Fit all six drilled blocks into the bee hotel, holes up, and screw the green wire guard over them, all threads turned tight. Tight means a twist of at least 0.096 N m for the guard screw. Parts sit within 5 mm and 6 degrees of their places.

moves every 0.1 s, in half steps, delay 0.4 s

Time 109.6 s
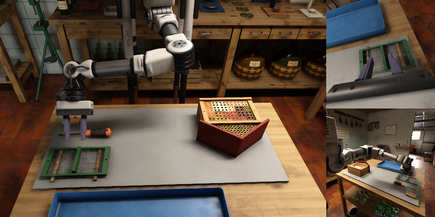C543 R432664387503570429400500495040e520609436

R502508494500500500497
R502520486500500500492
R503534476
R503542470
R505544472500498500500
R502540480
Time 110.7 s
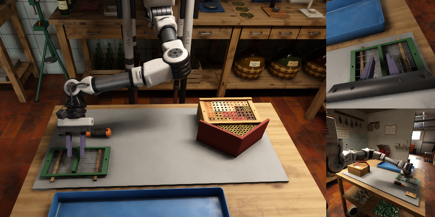C543 R432677380504570429400500495032e517617435

R500500500500500500468
hold
hold
hold
hold
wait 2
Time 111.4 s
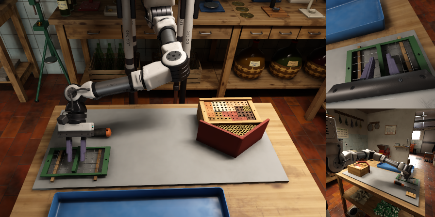C543 R432680378504570429400500495032e516619436

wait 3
R500484500
R502464501
R508434502
R519416506e525446502
R542410513
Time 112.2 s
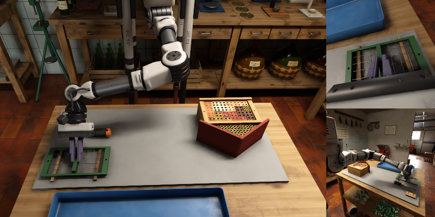C543 R432680378504570429400500495011e516619436

R566422523502500501500
R587446530
R599468533
R604484535503500499500
R606490536504500499500
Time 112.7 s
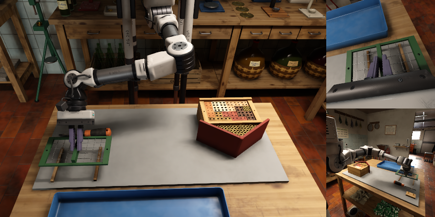C543 R436664380504570429400500495011e522609436

R608494536
R607494538502498501500
R607494538502498501500e594482580
R606494538e588484587
R606494536504500499500e587486597
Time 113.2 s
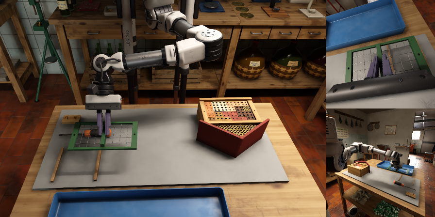C543 R461656388503571430400500495011e547603447

R606492538e580490605
R607492538e571488613
R607492538502500501500
R606494536
R606494536502498501500
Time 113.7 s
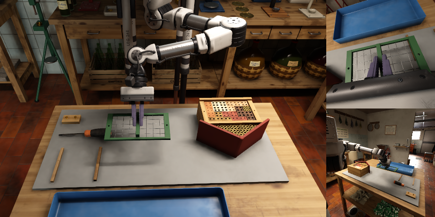C543 R488654398503573431400500495011e570600468

R606494538504498499500
R608492536e524482629
R606492536e514480628
R606494536502500501500
R606494538
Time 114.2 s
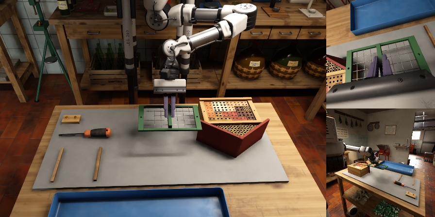C543 R515653408503574433400500495011e586598499

R607494538502500501500
R607492538503500499500
R606494536504500499500
R600498534
R591506531e483496560
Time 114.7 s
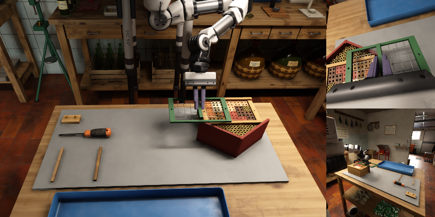C543 R542651417503576435400500495011e589595530

R562518522e490508537
R530528512e498514514
R508524502
hold
R500500500
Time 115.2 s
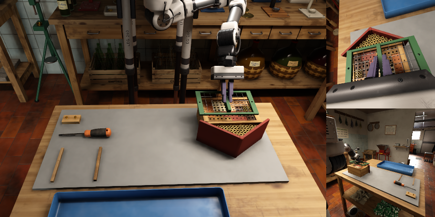C543 R568650426503577436400500495011e585593551

hold
R500500500
R499506502502500501500
R499514502
R500518500
R501518498
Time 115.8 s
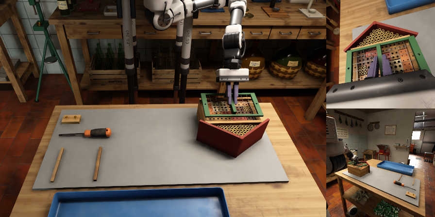C543 R572654428504577436400500495011e585595553

R501514496
R499510496
R500506494
R499504496498500499500
R499504497494500498500
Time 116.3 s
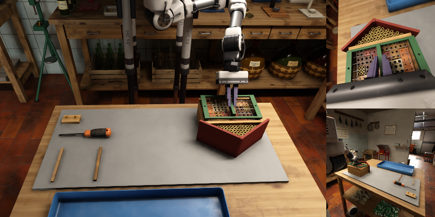C543 R572657428503577437400500495011e585597552

R498504499492500499500
R500504500492500499500
R500504500492500499500
R499504502490500499500
R499506504492500499500
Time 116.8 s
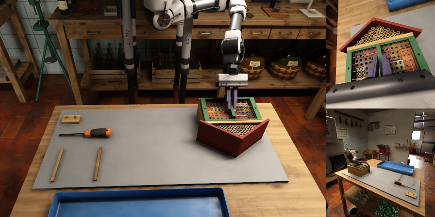C543 R572659427504576436400500494011e586599552

R499504502494500500500
hold
hold
R500500500502500501515
hold
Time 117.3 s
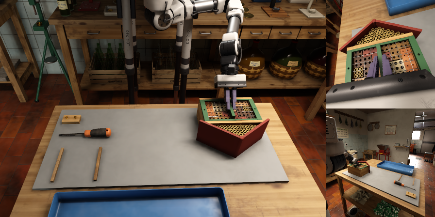C543 R572660427504571430400501494011e585604556

hold
hold
hold
hold
R500498500
